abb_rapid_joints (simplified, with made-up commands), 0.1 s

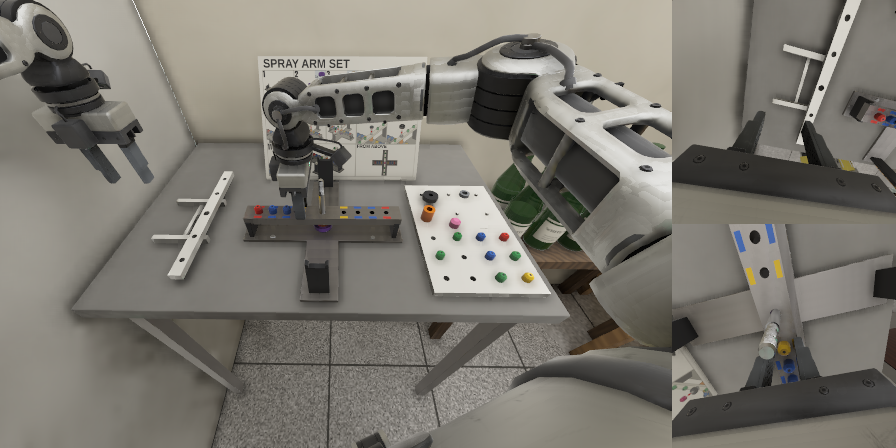R joints 94 23 -103 80 -83 80 -14, 506 -92 59, -1 1 -100, -94 35 1, 28. L joints 101 20 -101 47 103 -91 6, 599 195 148, 0 0 -100, -35 -94 0, 52. Torso joints 458. Base. Head -20 46. Camera 115 -27 418, 65 -24 -72, -34 -94 0
T_ROB_R: MoveAbsJ [94.5,22.6,-102.7,79.6,-83.2,79.7,-13.6], v10, fine, tool0;
T_ROB_R: g_MoveTo 28.2;
T_ROB_L: MoveAbsJ [100.5,19.7,-101.4,46.6,102.7,-91.4,5.6], v10, fine, tool0;
T_ROB_L: g_MoveTo 51.8;
Set_torso [458.4];
Set_base [0.0,0.0,0.0];
Set_head [-20.0,46.4];

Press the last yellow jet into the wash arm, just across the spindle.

T_ROB_R: MoveAbsJ [95.5,22.8,-102.2,80.1,-82.6,80.7,-13.3], v40, fine, tool0;
T_ROB_L: MoveAbsJ [100.5,19.7,-101.4,46.8,102.7,-91.4,5.7], v10, fine, tool0;
